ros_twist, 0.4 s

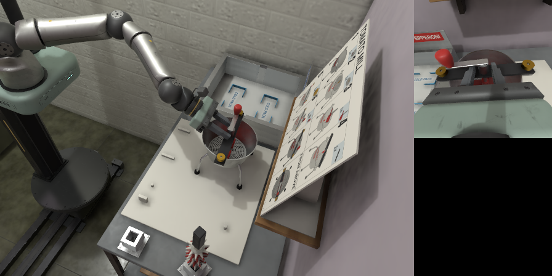R 845 40 185, 91 2 -42, 3 -100 1, 36. Base. Camera 965 -589 918, -18 60 -78, 93 37 7

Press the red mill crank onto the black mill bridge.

twist: {linear: {x: -0.038, y: 0.037, z: 0.081}, angular: {x: -0.05, y: 0.11, z: 0.48}}
gripper: {position: 0.036}
cmd_vel: {linear: {x: 0.000, y: 0.000}, angular: {z: 0.000}}
